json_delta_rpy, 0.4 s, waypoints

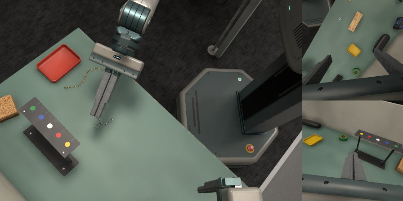R 679 238 955, 35 81 -47, 92 -40 -1, 2. L 463 514 1133, 0 0 -100, 0 100 0, 128. Camera 636 469 1663, -13 -35 -93, -99 2 13

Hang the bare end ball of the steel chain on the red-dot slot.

{"right": {"position": {"x": 37.3, "y": 17.9, "z": 4.9}, "rotation": {"roll": 21.8, "pitch": -9.0, "yaw": -14.2}, "grip": 0.00}, "left": {"position": {"x": 0.0, "y": 0.3, "z": -0.2}, "rotation": {"roll": 0.1, "pitch": 0.0, "yaw": 0.0}}}
